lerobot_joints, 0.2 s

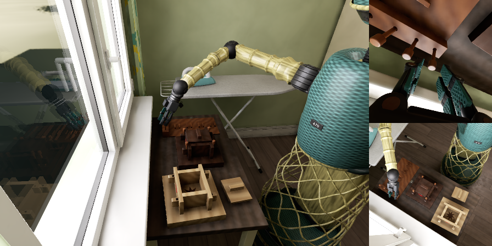R joints 111 75 54 105 73 49 -142, 765 -537 857, 49 -1 -87, 2 100 1, 40. Torso joints 605. Camera 1026 526 1557, -29 -78 -55, -94 35 1
{"j1.pos": 111.2, "j2.pos": 75.4, "j3.pos": 54.3, "j4.pos": 104.9, "j5.pos": 73.4, "j6.pos": 49.4, "j7.pos": -142.1, "grip.pos": 35, "t1.pos": 604.6}

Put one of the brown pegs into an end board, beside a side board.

{"j1.pos": 111.3, "j2.pos": 75.4, "j3.pos": 54.3, "j4.pos": 104.9, "j5.pos": 73.5, "j6.pos": 49.4, "j7.pos": -142.1, "grip.pos": 0, "t1.pos": 604.6}
